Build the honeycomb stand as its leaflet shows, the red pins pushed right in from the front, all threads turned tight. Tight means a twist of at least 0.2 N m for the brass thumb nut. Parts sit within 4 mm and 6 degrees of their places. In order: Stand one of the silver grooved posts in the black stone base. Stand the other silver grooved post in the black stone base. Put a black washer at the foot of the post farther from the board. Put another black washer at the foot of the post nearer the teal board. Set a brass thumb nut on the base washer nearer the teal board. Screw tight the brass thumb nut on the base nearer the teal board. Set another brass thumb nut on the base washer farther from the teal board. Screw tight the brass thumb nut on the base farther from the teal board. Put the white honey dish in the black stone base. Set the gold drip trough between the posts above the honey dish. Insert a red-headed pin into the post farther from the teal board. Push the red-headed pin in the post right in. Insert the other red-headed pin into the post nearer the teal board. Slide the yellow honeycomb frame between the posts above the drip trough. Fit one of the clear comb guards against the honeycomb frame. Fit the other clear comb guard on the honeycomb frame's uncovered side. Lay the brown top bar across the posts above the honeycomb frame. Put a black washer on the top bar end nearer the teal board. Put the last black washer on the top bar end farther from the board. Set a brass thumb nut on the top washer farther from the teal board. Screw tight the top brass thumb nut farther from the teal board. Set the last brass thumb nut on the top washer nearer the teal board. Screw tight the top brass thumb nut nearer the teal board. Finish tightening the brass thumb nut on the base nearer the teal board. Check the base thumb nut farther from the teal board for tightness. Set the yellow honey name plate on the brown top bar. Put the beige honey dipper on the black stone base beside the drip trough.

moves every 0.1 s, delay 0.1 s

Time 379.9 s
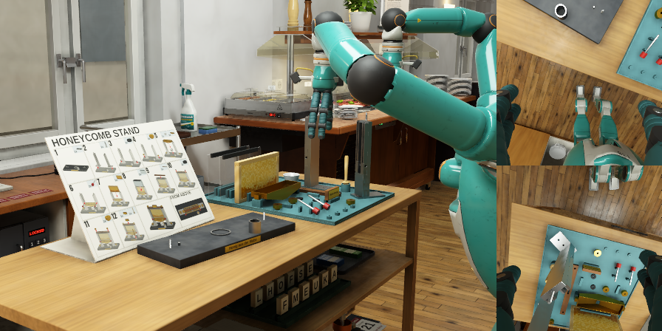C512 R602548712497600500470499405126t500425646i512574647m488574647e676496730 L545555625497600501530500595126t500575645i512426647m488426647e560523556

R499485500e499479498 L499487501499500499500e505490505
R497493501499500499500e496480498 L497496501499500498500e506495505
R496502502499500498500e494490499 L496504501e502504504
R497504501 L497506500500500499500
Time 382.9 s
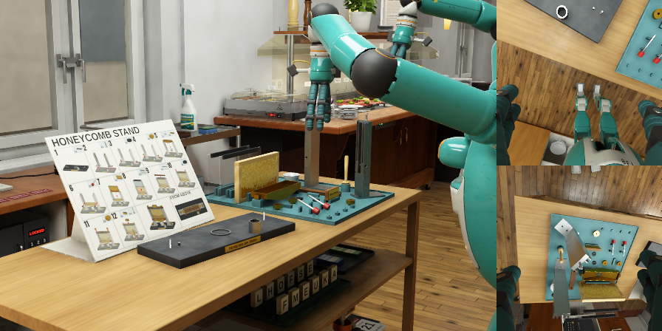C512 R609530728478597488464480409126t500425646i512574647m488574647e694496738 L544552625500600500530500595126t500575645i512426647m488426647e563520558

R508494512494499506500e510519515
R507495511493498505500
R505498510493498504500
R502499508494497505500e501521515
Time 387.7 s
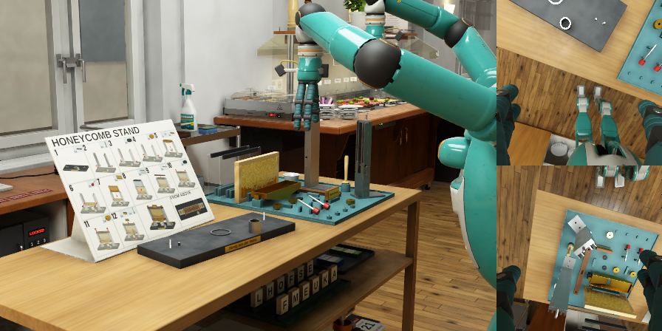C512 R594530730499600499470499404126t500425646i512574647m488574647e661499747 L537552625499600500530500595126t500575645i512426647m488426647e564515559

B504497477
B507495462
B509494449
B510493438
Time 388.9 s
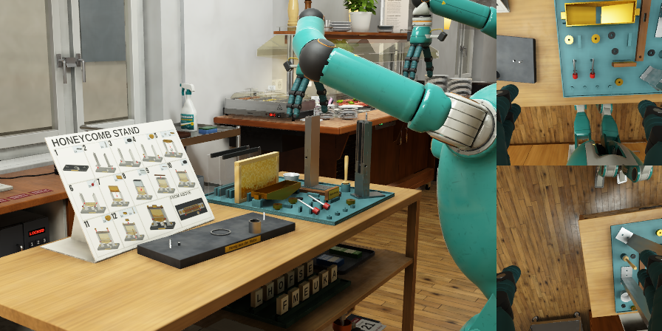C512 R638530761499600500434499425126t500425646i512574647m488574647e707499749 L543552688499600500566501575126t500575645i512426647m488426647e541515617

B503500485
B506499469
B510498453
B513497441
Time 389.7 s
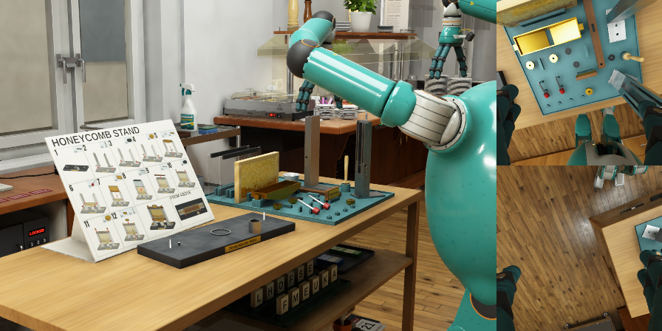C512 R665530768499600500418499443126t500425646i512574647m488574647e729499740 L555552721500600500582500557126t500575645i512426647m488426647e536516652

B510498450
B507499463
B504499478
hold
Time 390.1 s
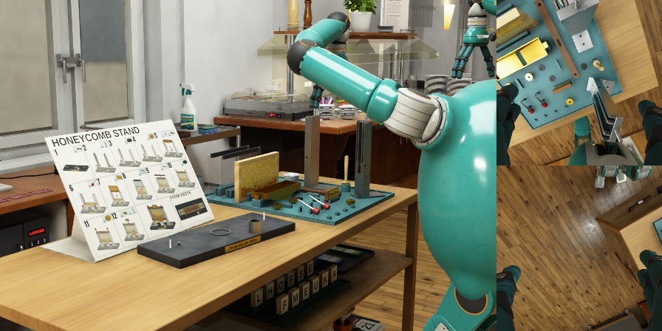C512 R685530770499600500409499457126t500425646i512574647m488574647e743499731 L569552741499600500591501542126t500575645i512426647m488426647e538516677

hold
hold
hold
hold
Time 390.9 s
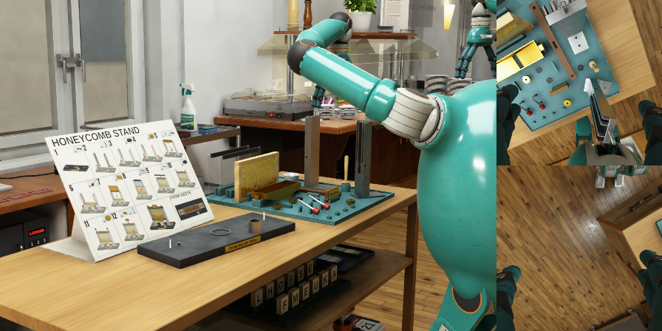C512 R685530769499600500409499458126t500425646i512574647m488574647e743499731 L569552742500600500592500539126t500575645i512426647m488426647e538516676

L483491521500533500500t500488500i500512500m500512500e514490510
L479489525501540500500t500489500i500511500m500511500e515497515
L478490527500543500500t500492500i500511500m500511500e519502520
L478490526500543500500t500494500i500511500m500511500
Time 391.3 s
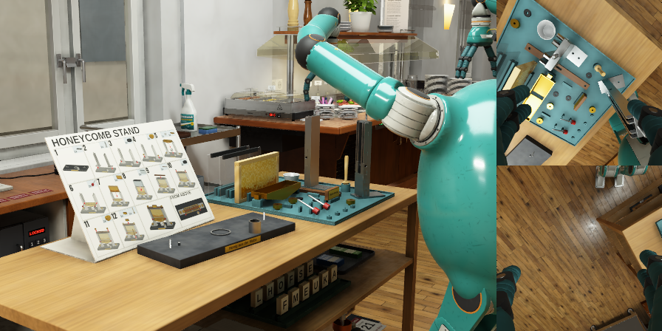C512 R685530769499600500409499458126t500425646i512574647m488574647e743499731 L560548751500600500599500487105t500562646i512439647m488439647e544512680

L481494523501538500500t500495500i500511500m500511500
L484500519501531500500t500494500i500511500m500511500
L491509511501518501500t500493500i500511500m500511500
L497516504500507501500t500492500i500511500m500511500
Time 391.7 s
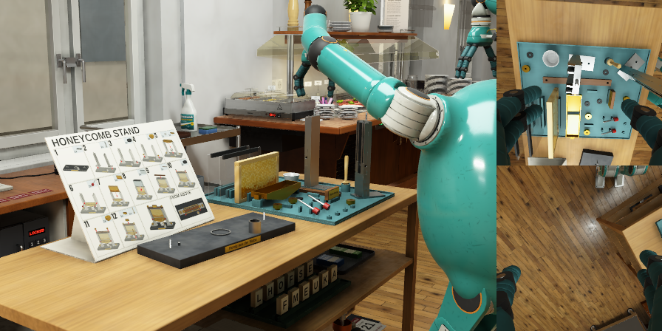C512 R685530769499600500409499458126t500425646i512574647m488574647e743499731 L553547761500600500579500439083t500554646i512454647m488454647e553514690

L498512500t500492500i500511500m500511500
Lt500491500i500512500m500512500
Lt500491500i500512500m500512500
L501500500t500491500i500505500m500505500
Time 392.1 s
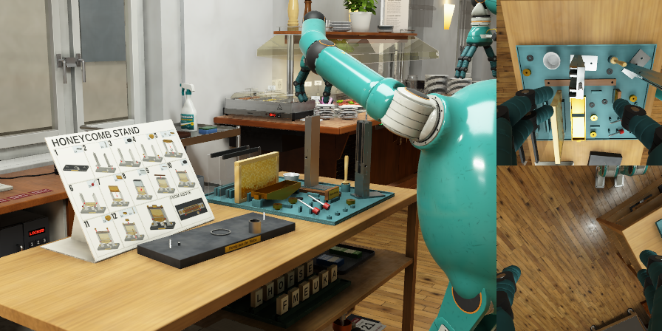C512 R685530769499600500409499458126t500425646i512574647m488574647e743499731 L552550761500600500578500438063t500545646i512465647m488465647e552516690

Lt500490500i500505500m500505500
Lt500489500
Lt500496499i500505499m500505499
Lt500498500i500501500m500501500
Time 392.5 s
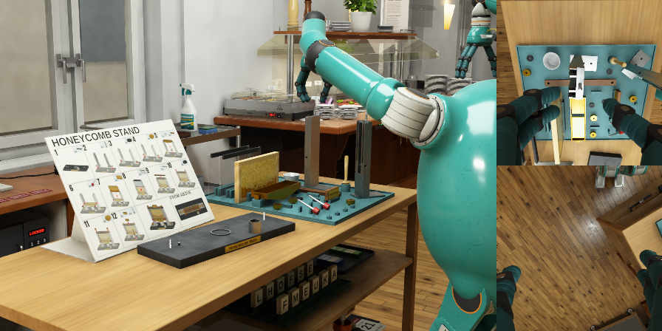C512 R685530769499600500409499458126t500425646i512574647m488574647e743499731 L552550761500600500578500438045t500534646i512471647m488471647e552516690

Lt500495499i500503499m500503499
Lt500487497i500508498m500508498
Lt500497500i500499500m500499500
hold
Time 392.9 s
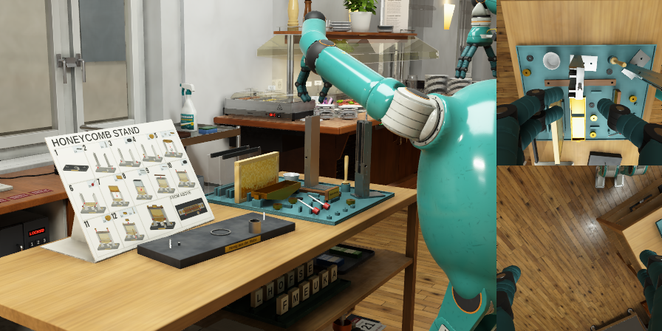C512 R685530769499600500409499458126t500425646i512574647m488574647e743499731 L552550761500600500578500438032t500526644i512477646m488477646e552516690

hold
hold
L500512502
L500525504501500500500
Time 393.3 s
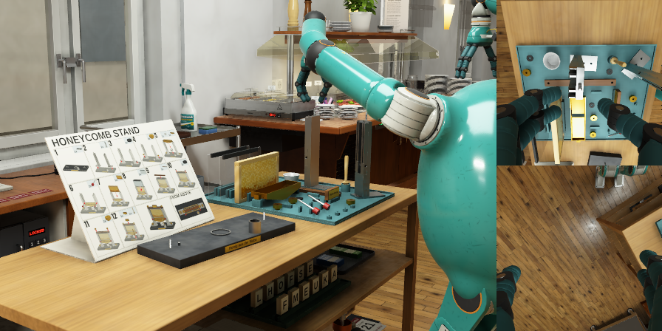C512 R685530769499600500409499458126t500425646i512574647m488574647e743499731 L553552761500600500578500438040t500529646i512472647m488472647e551517690

L499532504
L499532503
L500529502
L500522501500499500500
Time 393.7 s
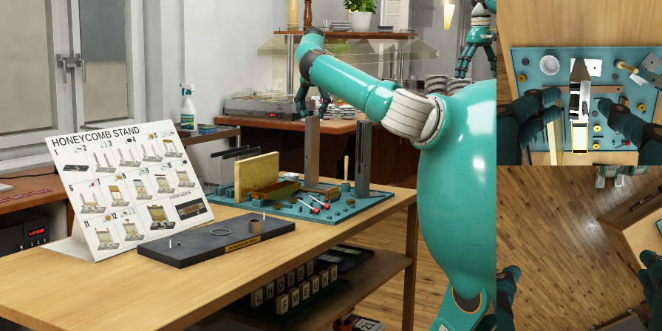C512 R685530769499600500409499458126t500425646i512574647m488574647e743499731 L552566762500600501578500438040t500529646i512472647m488472647e546523689

L500512500
L500504500
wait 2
Lt500495500i500504500m500504500
Lt500488500i500512500m500512500
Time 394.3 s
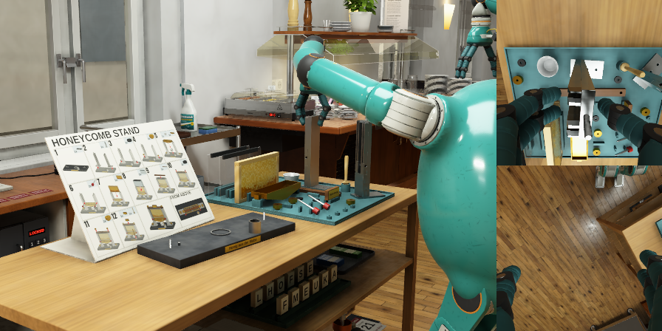C512 R685530769499600500409499458126t500425646i512574647m488574647e743499731 L552569762500600501579501438040t500529646i512472647m488472647e545525689

Lt500488500
Lt500497500i500501500m500501500
Lt500493497i500505498m500505498
Lt500483492i500512495m500512495
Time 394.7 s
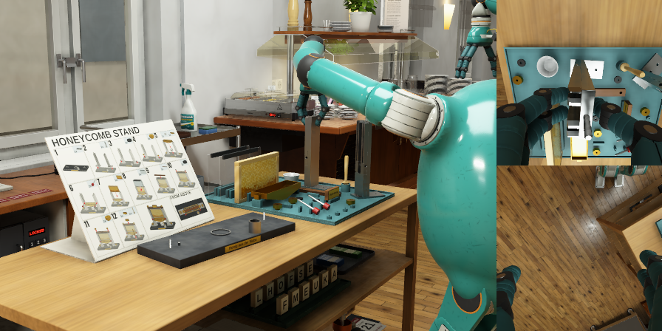C512 R685530769499600500409499458126t500425646i512574647m488574647e743499731 L552569762500600500579500438023t500520646i512480646m488480646e545525689

Lt500474487i500520492m500520492
Lt500475487m500519492
Lt500475488i500519493
hold
Lm500519493
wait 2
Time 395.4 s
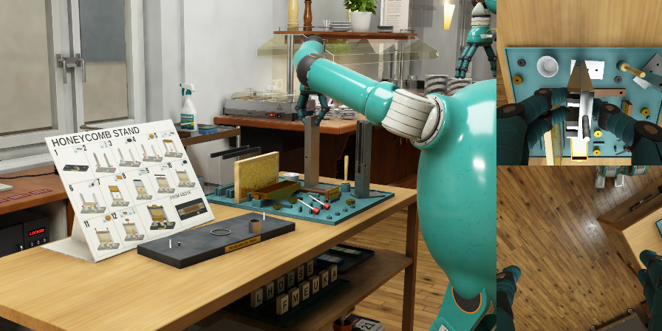C512 R685530769499600500409499458126t500425646i512574647m488574647e743499731 L552569762500600501579501438018t500517644i512482646m488482646e545525689

L500499500
L500497500
L500495499
L500491497
L499487493
L498486489
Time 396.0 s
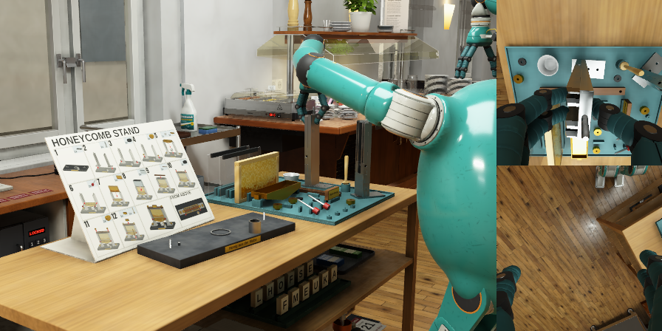C512 R685530770499600500409499458126t500425646i512574647m488574647e743499731 L552567761500600500579501438018t500517644i512482646m488482646e545524688

L497484484
L496484480
L494487476
L493491472
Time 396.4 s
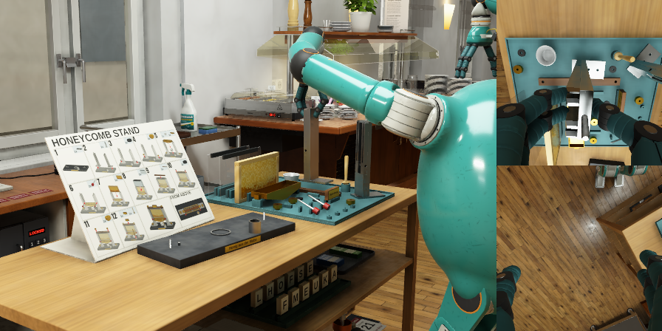C512 R685530769499600500409499458126t500425646i512574647m488574647e743499731 L550561754500600501579501438018t500517644i512482646m488482646e541521683

L493493469
L493493468
L492494468e484495471
L492494468e485495470
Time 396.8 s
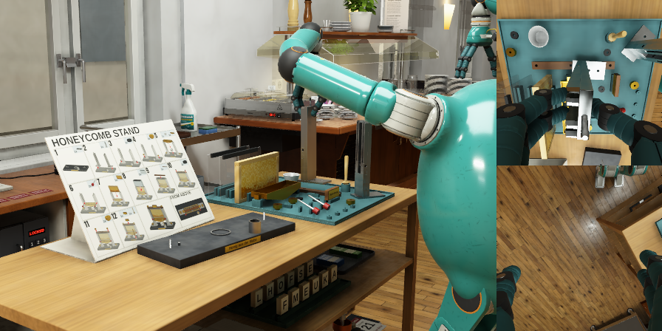C512 R685530769499600500409499458126t500425646i512574647m488574647e743499731 L547559741500600501579501438018t500517644i512482646m488482646e532520671

L493494468e486498471
L493496468499500500500e488499472
L492493468e490496470
L492494468499499500500t500477489i500520492m500520492
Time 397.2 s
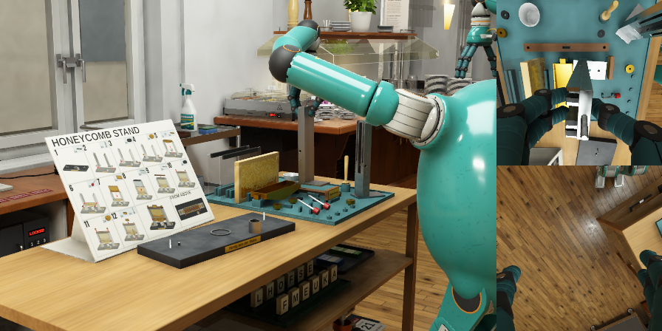C512 R685529769499600500409499458126t500425646i512574647m488574647e743499731 L543557725499600501579501438018t500517644i512482646m488482646e525518654

L493496468499496500500
L492494469500493500500
L491495470500488499500
L491496471499482499500
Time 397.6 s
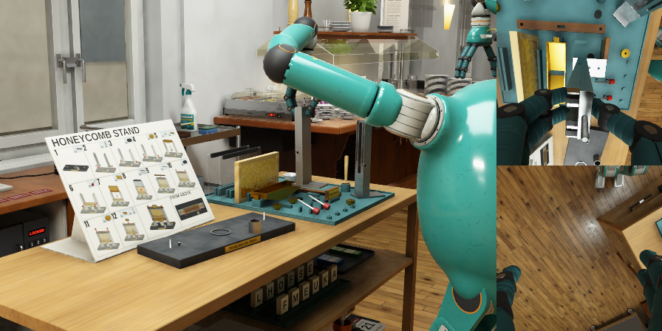C512 R685530769499600500409499458126t500425646i512574647m488574647e743499731 L540556713500600501583501445018t500517644i512482646m488482646e522518644

L490496473499475500500
L490497476500470500500
L490497477500465500500
L489498478499461499500
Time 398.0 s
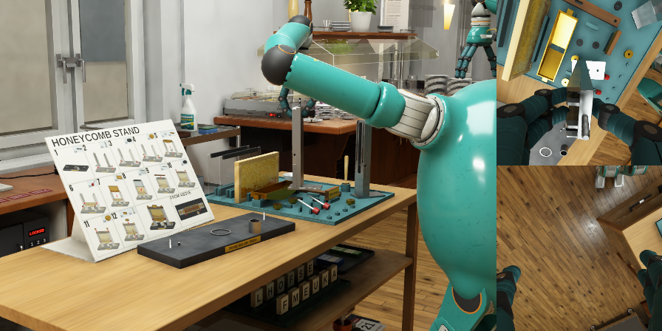C512 R685530769499600500409499458126t500425646i512574647m488574647e743499731 L535555701500600501598501482018t500518645i512483646m488482646e521519632

L489498479499458499500
L489498479500457500500
L489497479500457500500
L489497479500456499500
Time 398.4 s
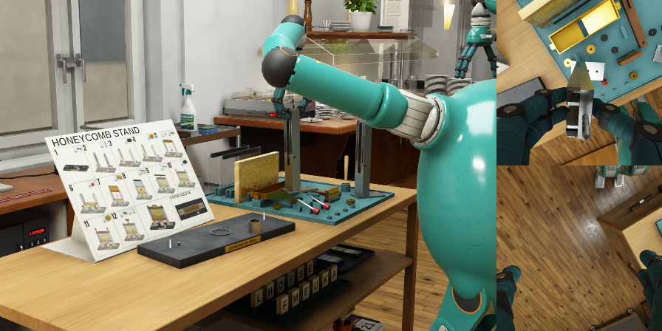C512 R685530769499600500409499458126t500425646i512574647m488574647e743499731 L530555690500600500586500552018t500518645i512483646m488483646e521520619

L489498480500456499500
L489498480499457500500
L489497479499457500500
L489497479500456500500
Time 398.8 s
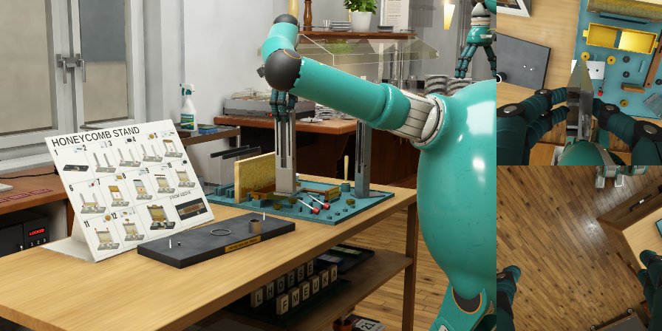C512 R685530769499600500409499458126t500425646i512574647m488574647e743499731 L525555682500600500543500590018t500518645i512483646m488483646e522521612

L489498480500456500500
L489498480500457500500
L490497479500457500500
L490497479500457500500
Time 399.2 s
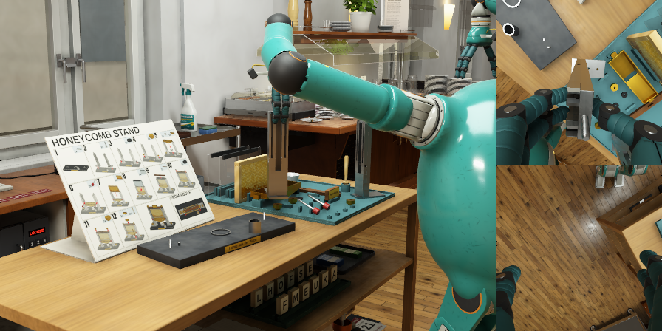C512 R685530769499600500409499458126t500425646i512574647m488574647e743499731 L520555672500600500470500595018t500518645i512483646m488483646e525522601

L489498480499457500500
L489498480499456499500e505505484
L489498480500456500500e505507485
L489497479500457500500e506505484
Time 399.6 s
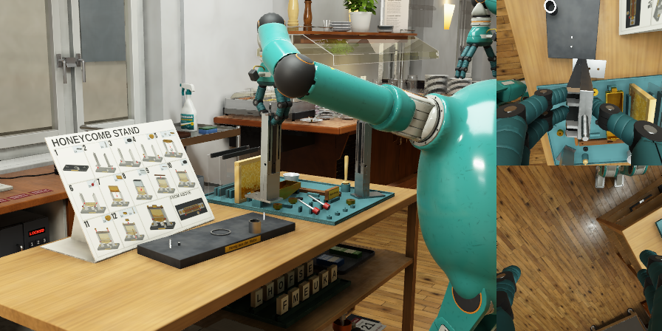C512 R685530769499600500409499458126t500425646i512574647m488574647e743499731 L515555663500600500417500556018t500518645i512483646m488483646e528524594

L489498479499457500500e507504485
L489496480500456500500e507502486
L489498480499457500500e507503487
L489496479500459500500
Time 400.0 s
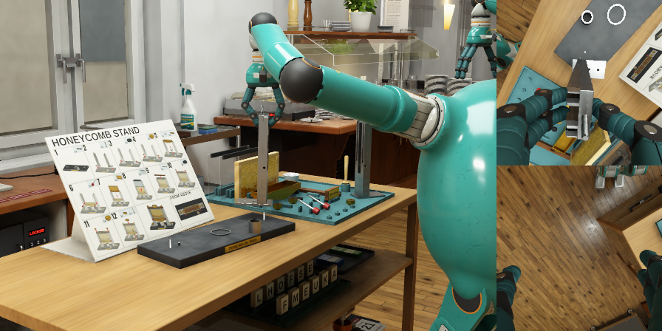C512 R685530769499600500409499458126t500425646i512574647m488574647e743499731 L510555655501600500400501501018t500518645i512483646m488483646e530525589

L488498479499461500500
L486497479499464500500e513491486
L484497478500470500500e516486487
L483496477500476500500e515486489
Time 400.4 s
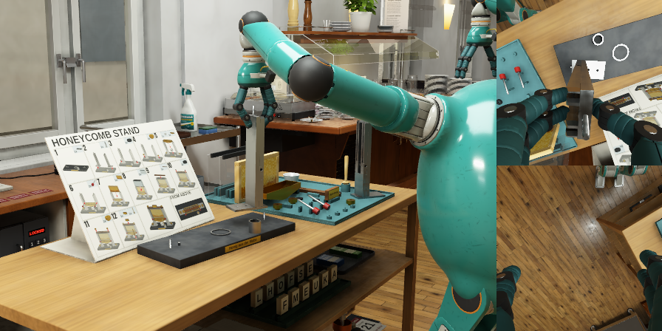C512 R685530769499600500409499458126t500425646i512574647m488574647e743499731 L503555644501600500418501443018t500518645i512483646m488483646e536522582

L482496477500483500500e512489492
L480495477500489501500
L479497477500494501500
L478496477500497500500
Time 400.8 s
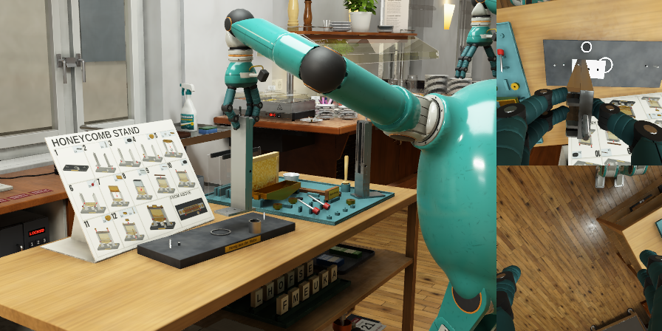C512 R685530769499600500409499458126t500425646i512574647m488574647e743499731 L494554634501600500430501428018t500518645i512483646m488483646e540519579

L478496476
L478496477e502494502
L477496477t500477489i500520491m500520491
L477496477
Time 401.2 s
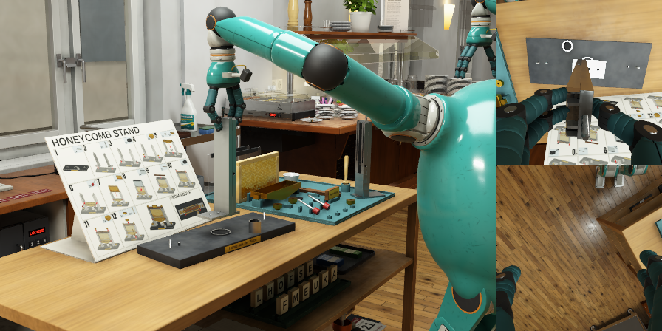C512 R685530769499600500409499458126t500425646i512574647m488574647e743499731 L485554624502600500431501427018t500518645i512483646m488483646e541518579

L478496477
L480496478
L488497487
L496497496
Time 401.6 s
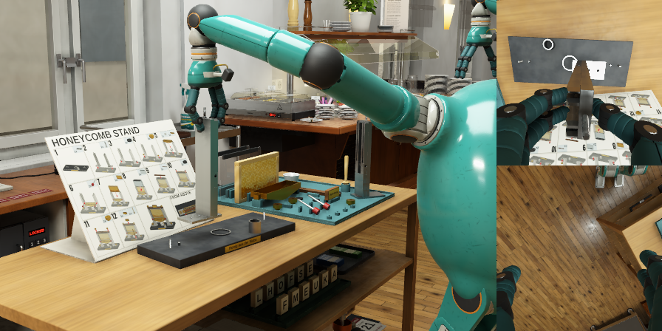C512 R685530769499600500409499458126t500425646i512574647m488574647e743499731 L476553614502600500431501427018t500518645i512483646m488483646e539517582

hold
hold
hold
hold
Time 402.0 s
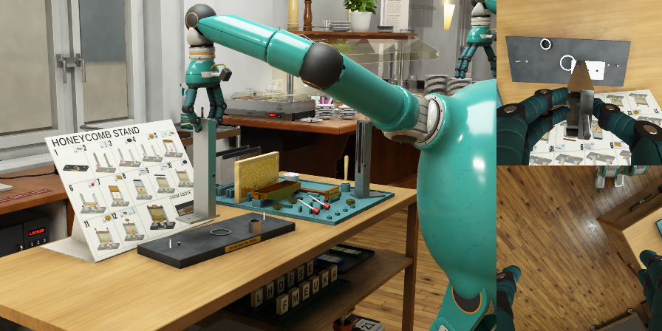C512 R685530769499600500409499458126t500425646i512574647m488574647e743499731 L475553614501600500431501427018t500518645i512483646m488483646e539517582

L492498491
L483498482
L481500480
L483502483
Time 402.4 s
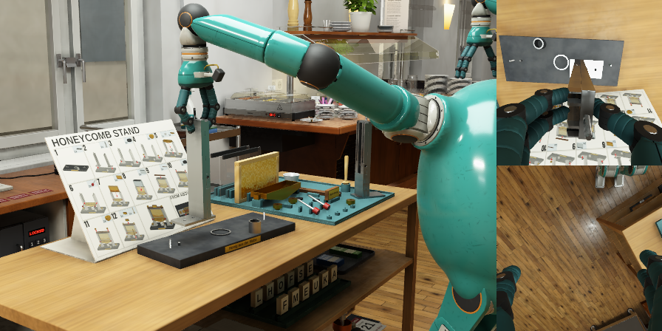C512 R685530769499600500409499458126t500425646i512574647m488574647e743499731 L471553609502600500431501427018t500518645i512483646m488483646e537517584

L487503487
L491504491
L495504494
L497503496
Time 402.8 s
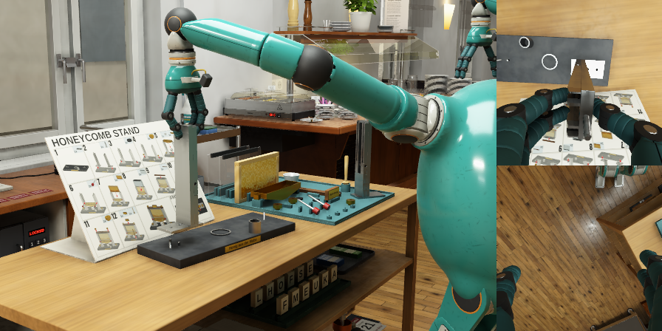C512 R685530769499600500409499458126t500425646i512574647m488574647e743499731 L465556603501600500431501427018t500518645i512483646m488483646e534519587

L499501498
L500500500
hold
hold
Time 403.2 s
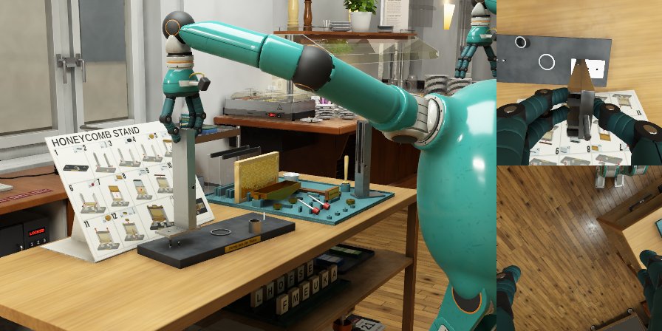C512 R685530769499600500409499458126t500425646i512574647m488574647e743499731 L464557603501600500431501427018t500518645i512483646m488483646e534519587

hold
hold
hold
L502497500
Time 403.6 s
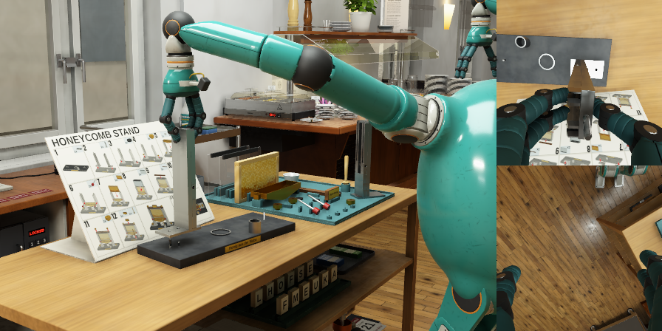C512 R685530769499600500409499458126t500425646i512574647m488574647e743499731 L464557603501600500431501427018t500518645i512483646m488483646e534519587

hold
hold
hold
L501498499
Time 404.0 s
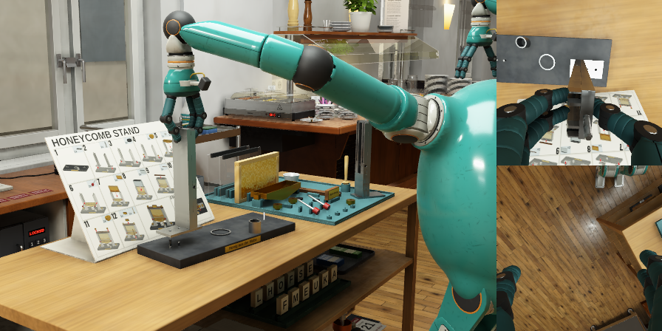C512 R685530769499600500409499458126t500425646i512574647m488574647e743499731 L465557603501600500431501427018t500518645i512483646m488483646e535519587

L501498498
L502498497500499501500
L503498496
L503499495
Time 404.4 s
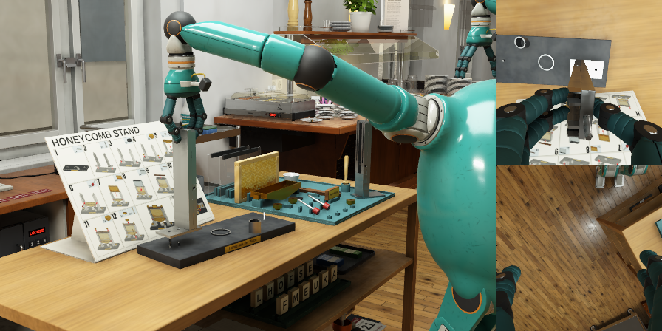C512 R685530769499600500409499458126t500425646i512574647m488574647e743499731 L465557602501600500432500427018t500518645i512483646m488483646e536518585

L502499496
L502499497499499500500
L502498498
hold
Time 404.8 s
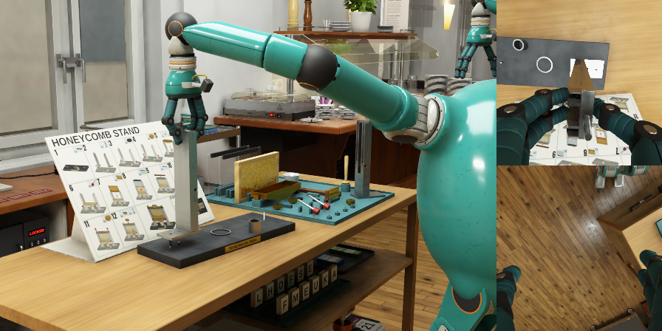C512 R685530769499600500409499458126t500425646i512574647m488574647e743499731 L466558600501600499432500426018t500518645i512483646m488483646e537518584

hold
hold
L500498500
L500499500
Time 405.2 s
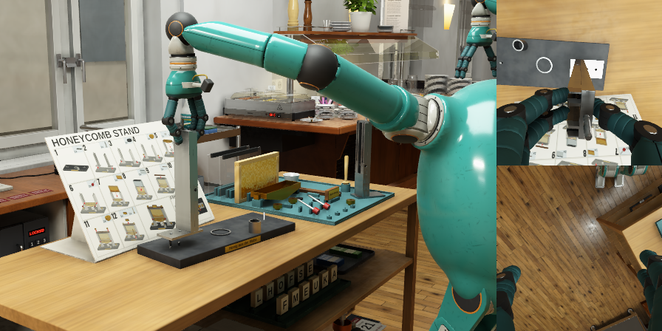C512 R685530769499600500409499458126t500425646i512574647m488574647e743499731 L466558600501600499433500426018t500518645i512483646m488483646e537518584

L500501500
L501503500
L501502500
L501501500
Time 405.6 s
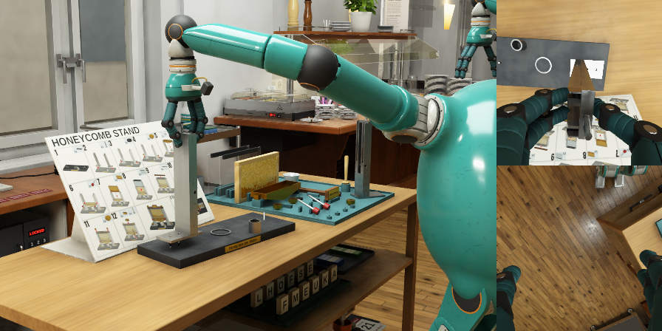C512 R685530769499600500409499458126t500425646i512574647m488574647e743499731 L466560600501600499433500426018t500518645i512483646m488483646e537518584

hold
hold
hold
L501502500
L501506500
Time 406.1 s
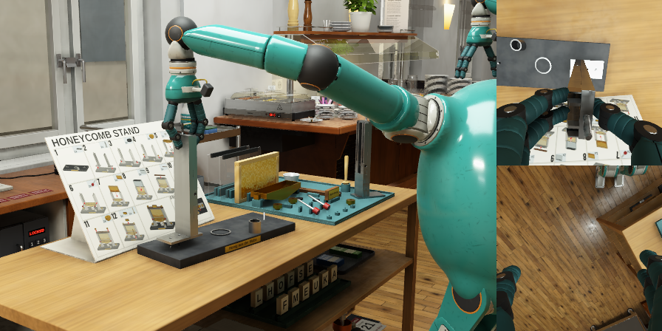C512 R685530769499600500409499458126t500425646i512574647m488574647e743499731 L466560600501600499432500426018t500518645i512483646m488483646e537518584

L501508500
L500507501
L500503501
hold
